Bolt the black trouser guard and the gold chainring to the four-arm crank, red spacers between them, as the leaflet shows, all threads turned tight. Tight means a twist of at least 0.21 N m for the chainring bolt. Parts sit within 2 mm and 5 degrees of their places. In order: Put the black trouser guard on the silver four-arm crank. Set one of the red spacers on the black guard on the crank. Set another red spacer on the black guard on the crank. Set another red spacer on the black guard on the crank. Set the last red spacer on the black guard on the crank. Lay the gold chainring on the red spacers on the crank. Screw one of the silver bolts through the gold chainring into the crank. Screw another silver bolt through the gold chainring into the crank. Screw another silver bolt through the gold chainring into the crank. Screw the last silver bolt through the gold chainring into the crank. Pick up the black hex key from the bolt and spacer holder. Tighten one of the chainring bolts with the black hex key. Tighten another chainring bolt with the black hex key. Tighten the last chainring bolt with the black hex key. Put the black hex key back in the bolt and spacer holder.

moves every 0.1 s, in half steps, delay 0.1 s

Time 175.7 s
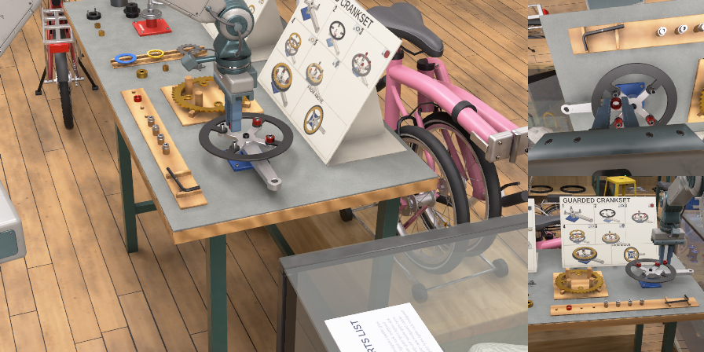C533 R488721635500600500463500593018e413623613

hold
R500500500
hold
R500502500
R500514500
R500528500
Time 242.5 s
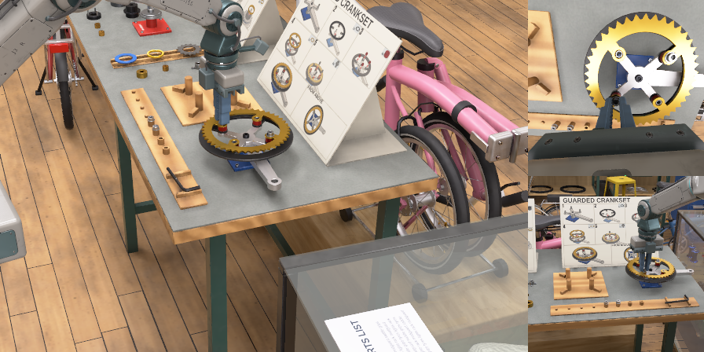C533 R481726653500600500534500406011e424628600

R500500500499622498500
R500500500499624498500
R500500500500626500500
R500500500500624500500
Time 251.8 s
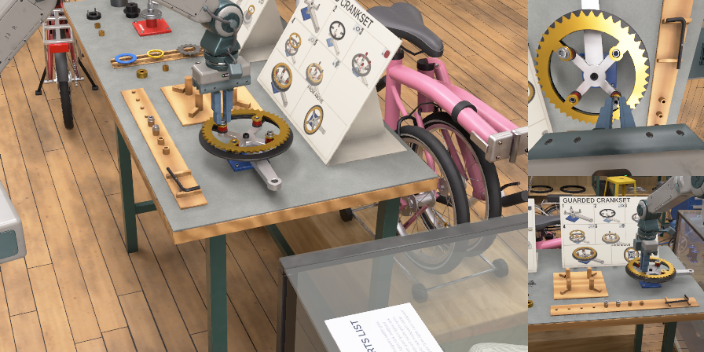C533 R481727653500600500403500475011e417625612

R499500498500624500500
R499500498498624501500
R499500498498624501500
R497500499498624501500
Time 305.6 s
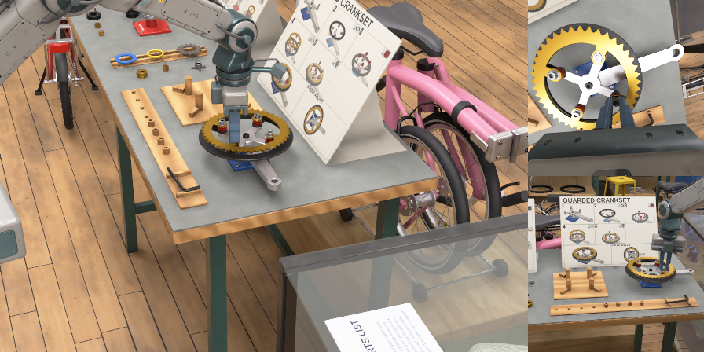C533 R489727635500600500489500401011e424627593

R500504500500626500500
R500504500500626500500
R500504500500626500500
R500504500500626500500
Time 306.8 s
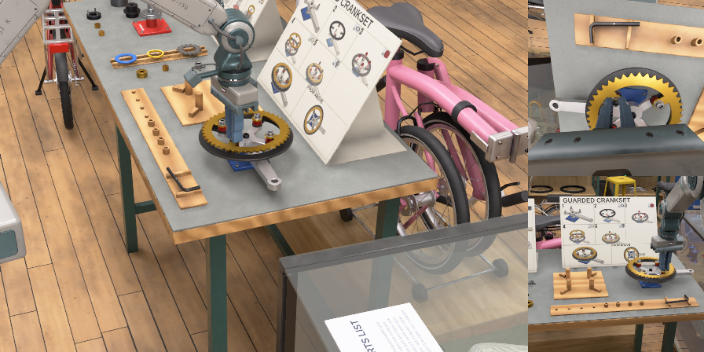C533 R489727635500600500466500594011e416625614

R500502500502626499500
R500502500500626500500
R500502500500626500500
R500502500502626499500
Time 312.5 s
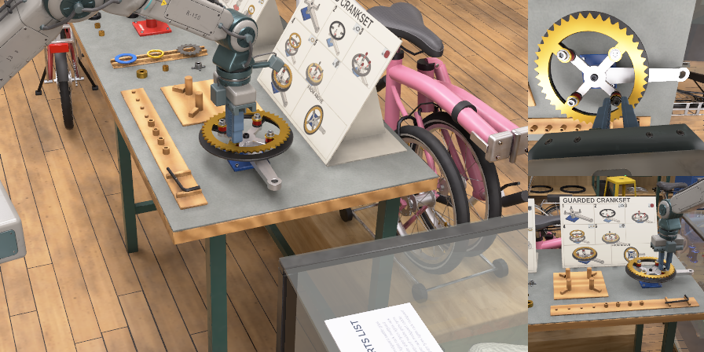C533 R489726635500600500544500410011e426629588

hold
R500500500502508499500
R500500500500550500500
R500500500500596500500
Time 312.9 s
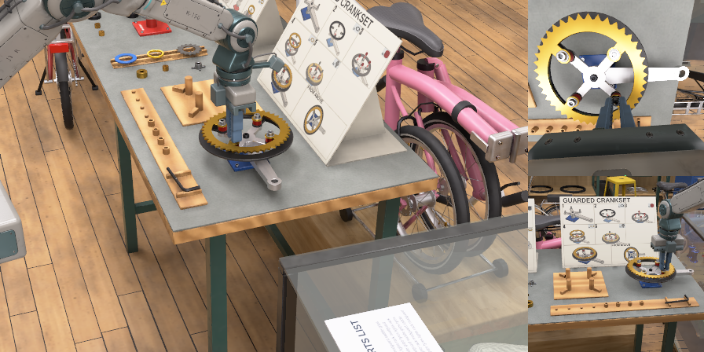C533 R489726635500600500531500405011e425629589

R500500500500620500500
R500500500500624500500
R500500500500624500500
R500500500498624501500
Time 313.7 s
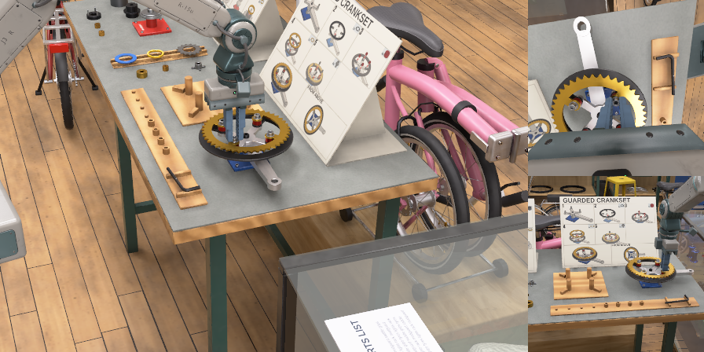C533 R489727635500600501401500489011e420625603

R500500500500624500500
R500500500500624500500
R500500500500624500500
R500500500500624500500
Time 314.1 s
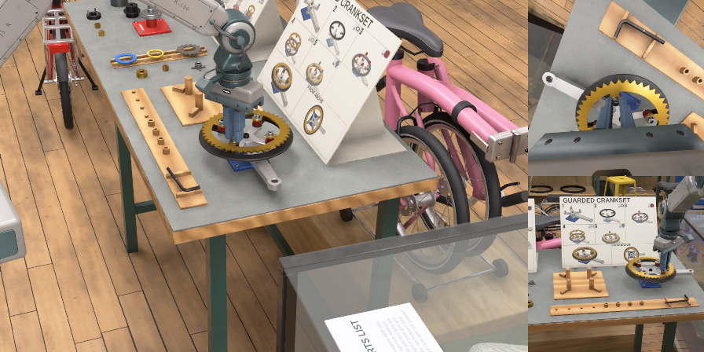C533 R489727635500600501429500571011e417624609

R500500500500624500500
R500500500500624500500
R500500500500626500500e487506542
R500500500500626500500
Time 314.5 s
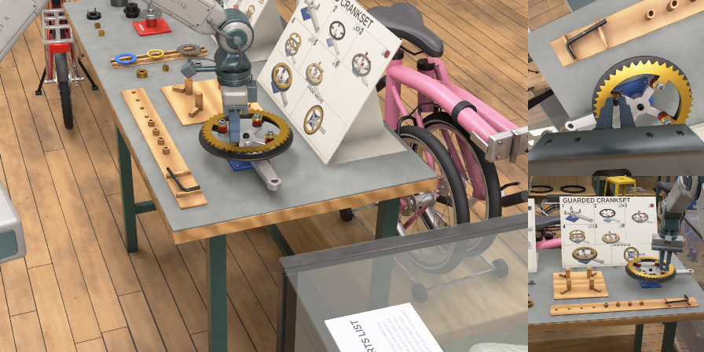C533 R489727635500600500511500599011e414625617

R500500500500624500500
R500500500500624500500
R500500500500624500500
R500500500500624500500
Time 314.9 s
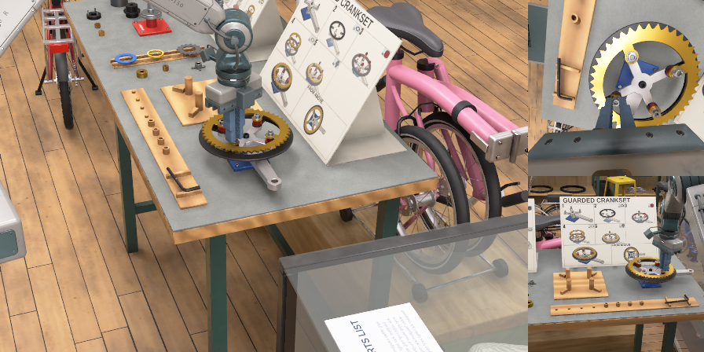C533 R489727635500600500585500553011e412627625

R500500500500624500500
R500500500499624498500
R500500500499624498500
R500500500501624497500
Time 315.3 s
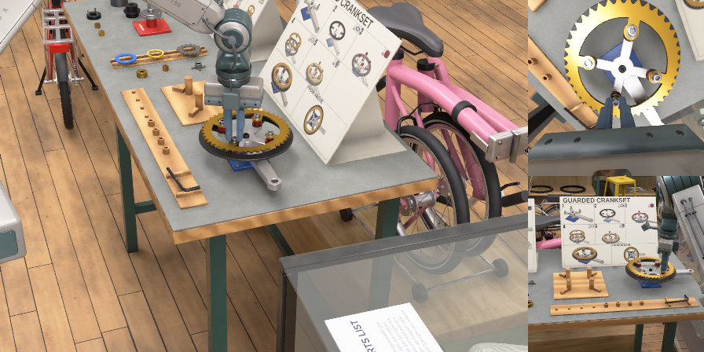C533 R489727635500600500594500467011e410630632

R500500500502624499500
R500500500502616499500
R500500500500574500500
hold
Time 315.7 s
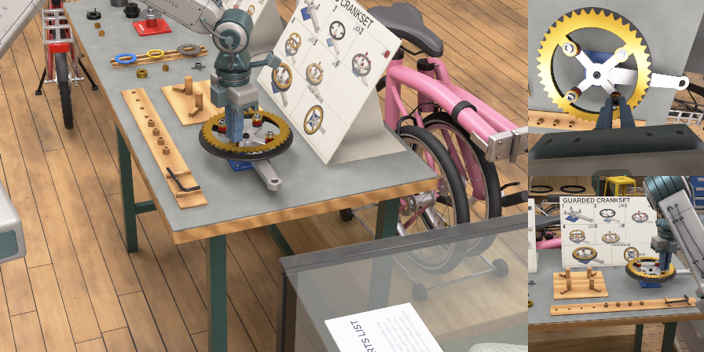C533 R489727635500600500546500411011e408633638

R500500500500504500500
hold
R500500500500500500511
hold
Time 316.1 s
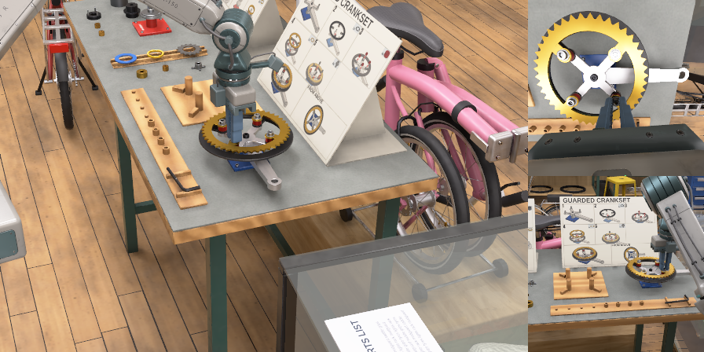C533 R489727635500600500544500410021e408633639

hold
hold
R500500500500492500500
R500500500500450500500
R499500498498406501500
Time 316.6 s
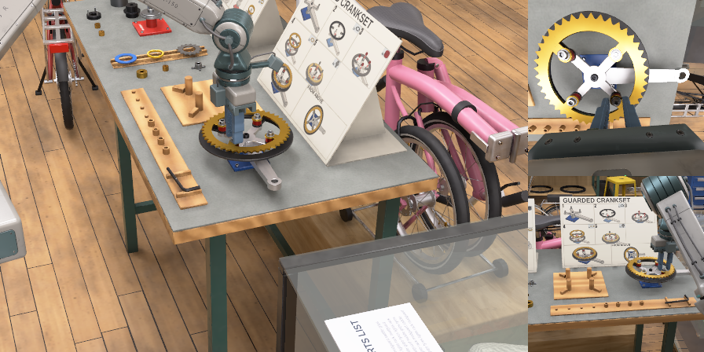C533 R489727635500600500549500413022e409633637

R499498498498382501500
R500498500500376500500
R500500500500376500500
R500500500500376500500e509486468
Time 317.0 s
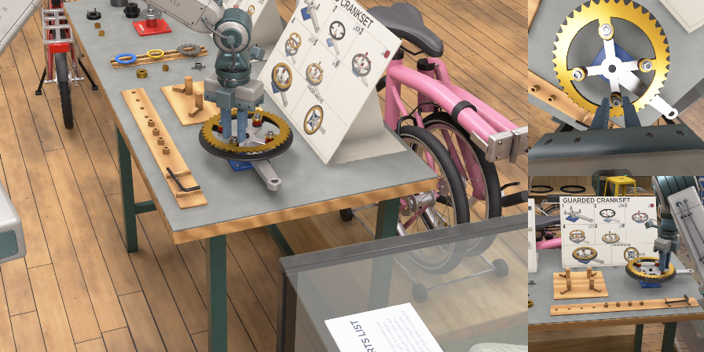C533 R488727635500600500598500479022e410629630

R500500500500376500500
R500500500500376500500
R499500498498376501500
R500500500498376501500
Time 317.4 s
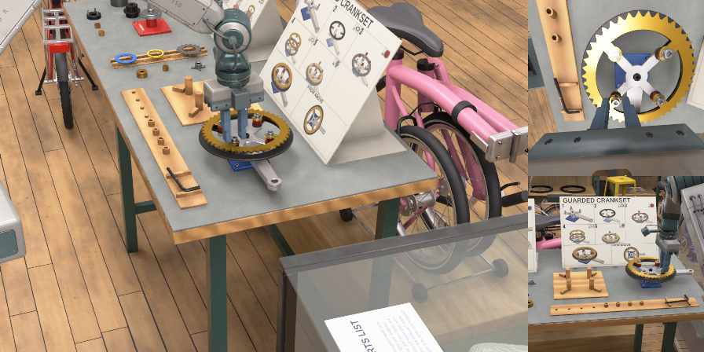C533 R489727635500600500578499563022e412626623

R501498502500376500500
R500500500501376502500
R499500498498376501500
R500500500500376500500
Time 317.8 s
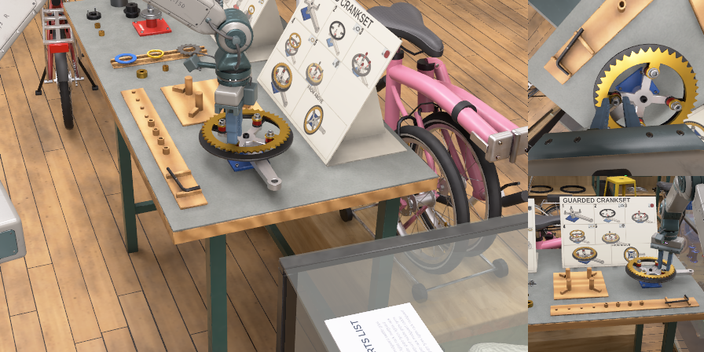C533 R489727635500600500500500600022e415625615

R500500500500376500500
R499500498500376500500
R500500500498374501500
R500500500498374501500
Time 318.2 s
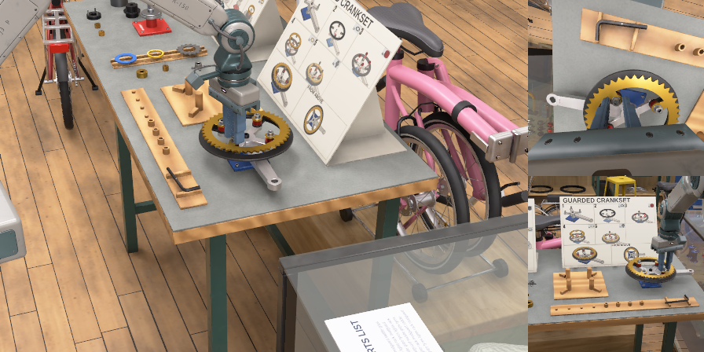C533 R489727635500600500422500562022e417624608

R500500500500376500500
R500500500500376500500
R500500500500376500500
R500500500500376500500
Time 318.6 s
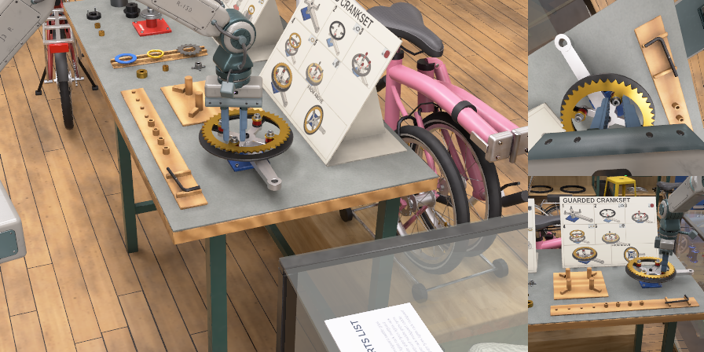C533 R489727635500600500403500477022e420625601

R500500500500376500500
R498500501500376500500
R500500500500376500500
R500500500500376500500e512510471
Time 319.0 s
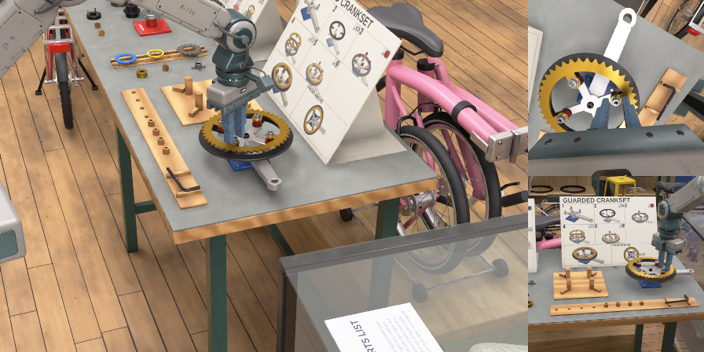C533 R489727635500600500457500409022e423627594

R500500500500376500500
R498500501500384500500
R500500500500426500500
R500500500500472500500
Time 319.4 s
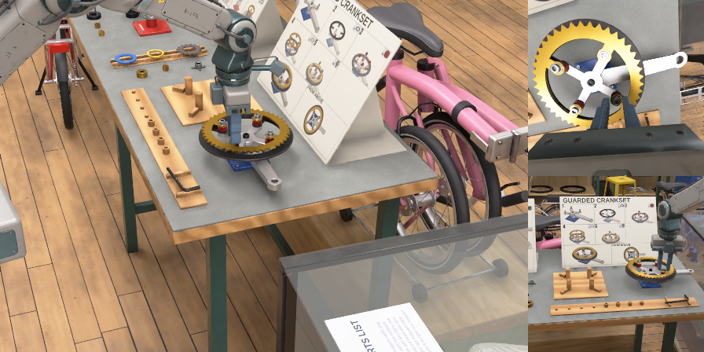C533 R489727635500600500539500408022e425629588

hold
hold
R499500498500500500478
hold
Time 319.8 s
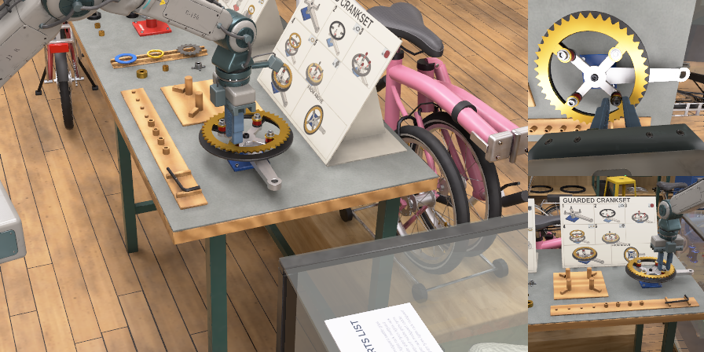C533 R489727635500600500544500410022e425629588

hold
hold
R500500500500508500500
R500500500500550500500
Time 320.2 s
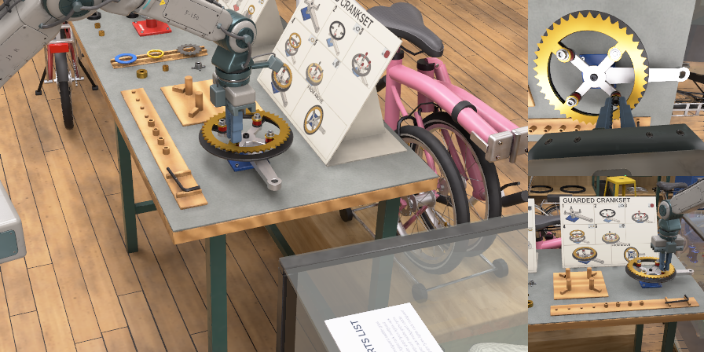C533 R489727635500600500543500410011e425629588

R500500500500596500500
R500500500500620500500
R500500500500624500500
R500500500500624500500
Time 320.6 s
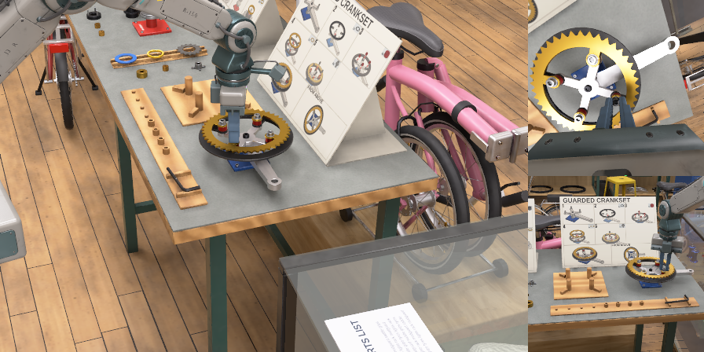C533 R489727635500600500478500403011e423627594

R500500500500624500500
R500500500500624500500
R500500500500624500500
R500500500500624500500
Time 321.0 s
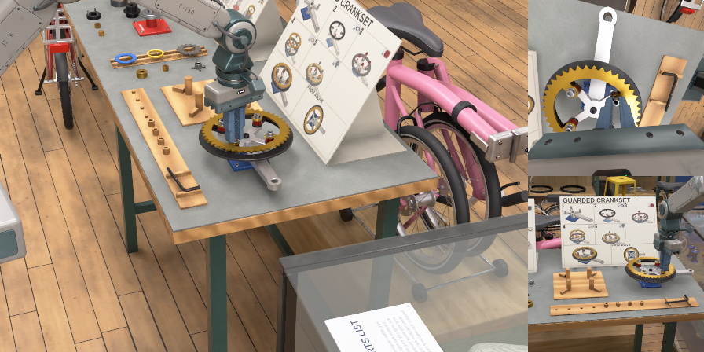C533 R489727635500600500410500457011e420625601

R500500500500624500500
R499500498500624500500
R499500498500624500500
R499500498500624500500
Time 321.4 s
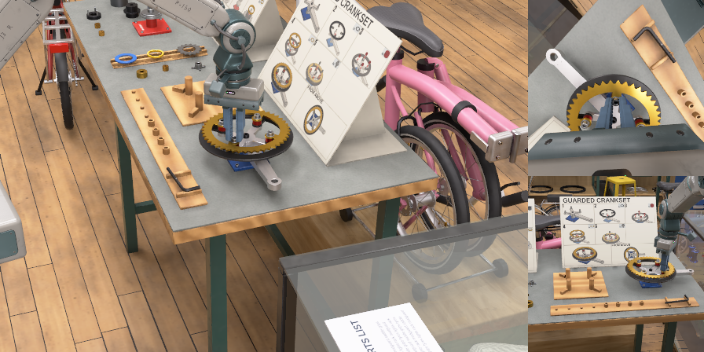C533 R489727635500600500410500543011e417625608

R500500500501624502500
R500500500501624502500
R500500500500624500500
R500500500500624500500
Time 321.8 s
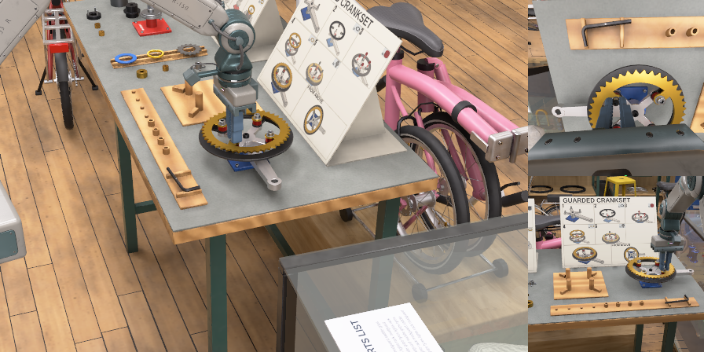C533 R489727635500600501477499597011e415625615

R500500500500624500500
R500500500500626500500
R500500500500626500500
R500500500500624500500
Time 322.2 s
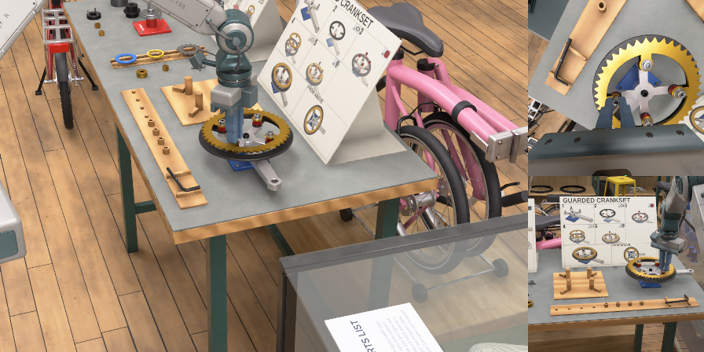C533 R489727635500600500563500578011e413626622

R500500500500624500500
R500500500500624500500
R500498500499624498500
R500498500499624498500e486518545
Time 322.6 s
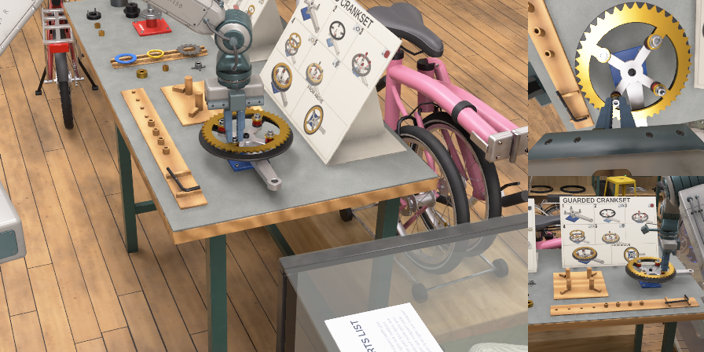C533 R489727635500600500600500500011e411629630

R500498500499624498500
R501498502500624500500
R501498502502616499500
R501498502501574497500
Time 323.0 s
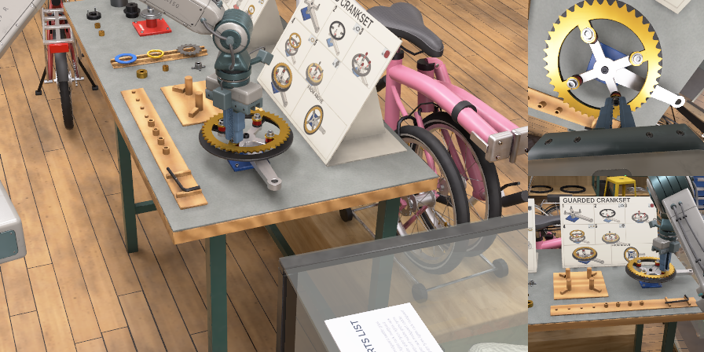C533 R488727635499600500563500422011e409633638

R503498501499528498500
hold
hold
R502498499502500499511
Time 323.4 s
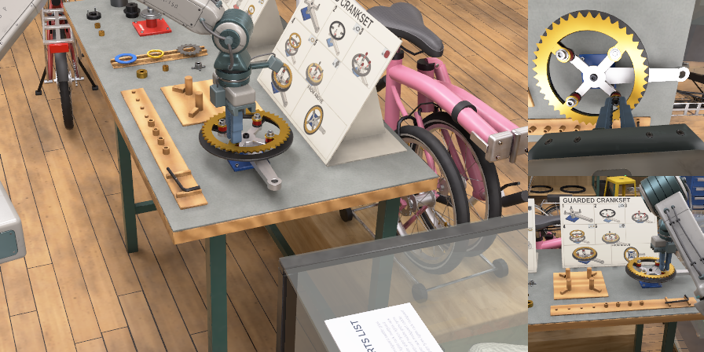C533 R488727635500600500543500410011e408634639

hold
hold
hold
R498502501500490500500
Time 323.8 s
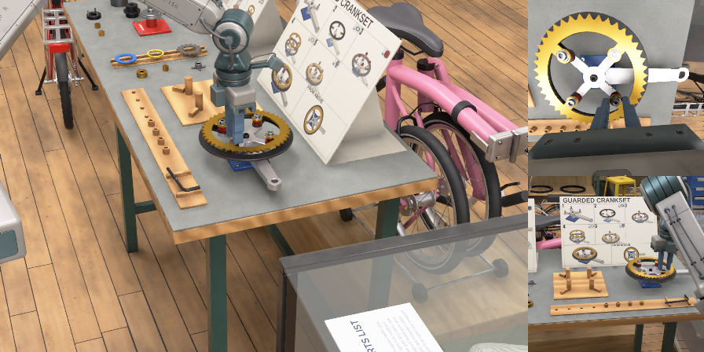C533 R489727635500600500543500410022e408634639

R498502501498450501500
R500500500498404501500
R501498497500380500500
R501500497500376500500
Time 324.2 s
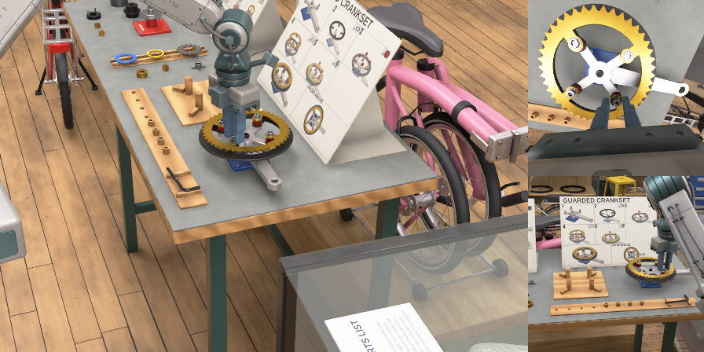C533 R489727635500600500579500438022e410631634

R500500500500376500500
R501500502500376500500
R500500500500376500500
R499500498500376500500
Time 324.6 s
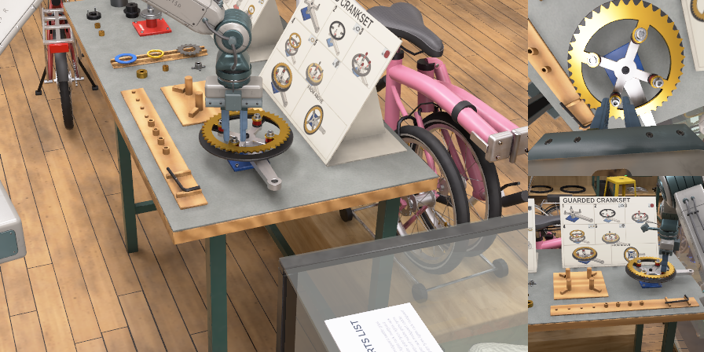C533 R489727635500600500597500523022e412628626

R498500501498376501500
R498500501498376501500
R500498500500376500500
R501500497501376502500
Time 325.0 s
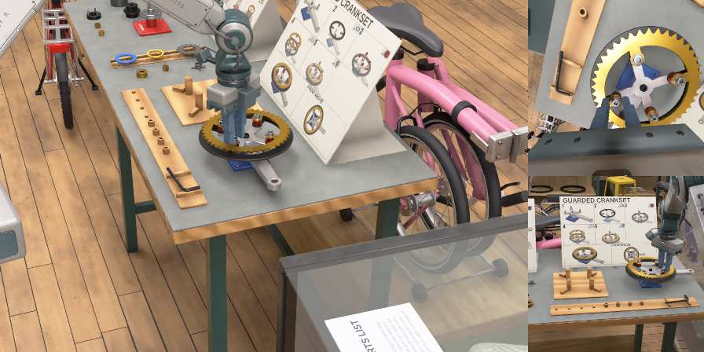C533 R489727635500600500543500590022e414625619

R500500500500376500500
R501500502500376500500
R498498501500376500500
R499500498498376501500
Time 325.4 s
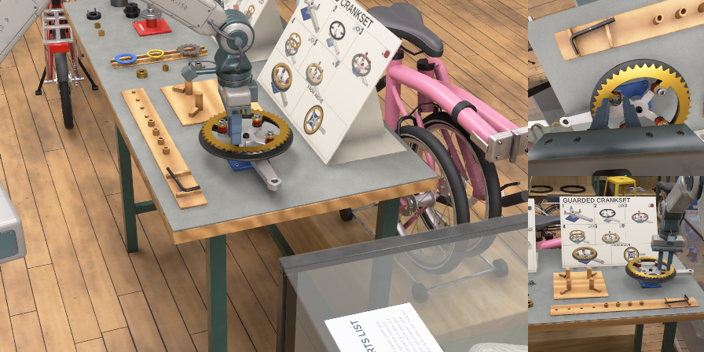C533 R489727635500600500456500590022e416625611

R499500498500376500500e509500475
R500500500500376500500
R500500500500376500500
R500500500500376500500
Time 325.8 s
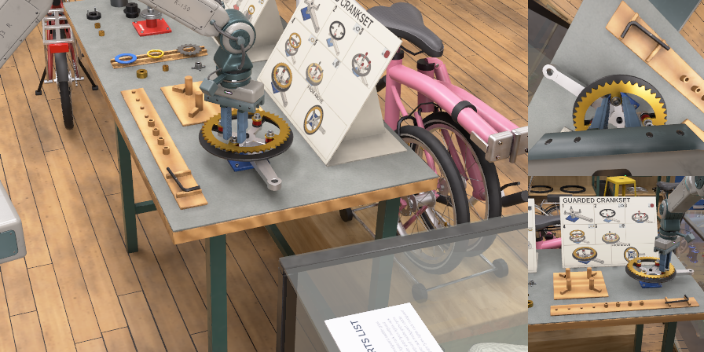C533 R489727635500600500402500522022e419625605

R500500500500376500500
R500500500500374500500
R500500500500374500500
R500500500500376500500
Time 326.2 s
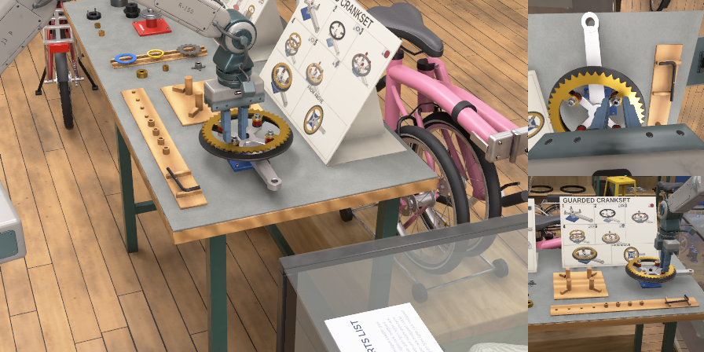C533 R489727635500600500423500437022e421626598

R498500501500376500500
R498500501500376500500
R500500500500376500500
R500500500500384500500
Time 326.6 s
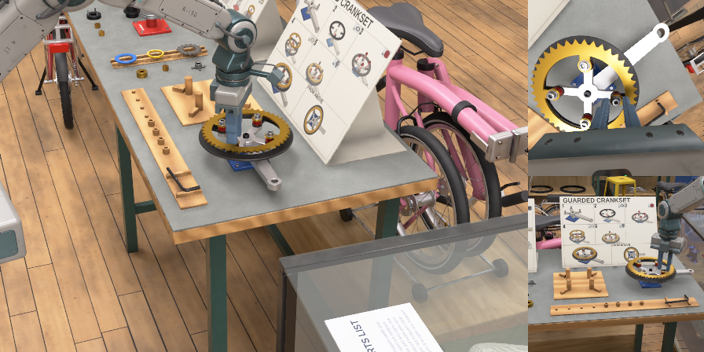C533 R489727635500600500501500400022e424628591

R500502500500426500500
R500500500500472500500
hold
hold
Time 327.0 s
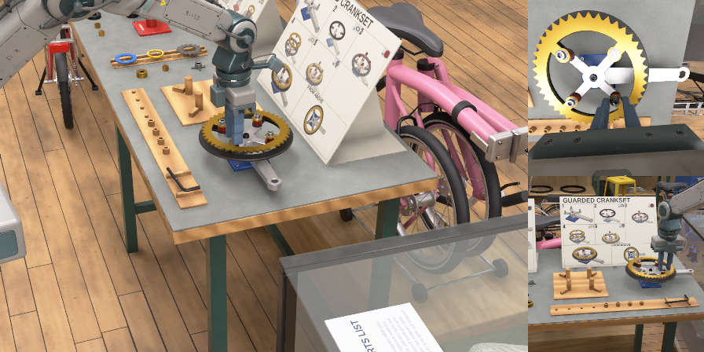C533 R489727635500600500544499410022e425629588

R500500500500500500478
hold
hold
hold
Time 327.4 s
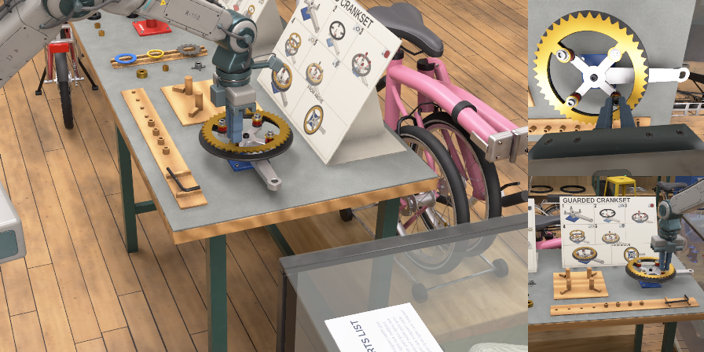C533 R489727635500600500544499410011e425629588

R500500500500508500500
R500500500500548500500
R500500500500590500500
R500500500500612500500
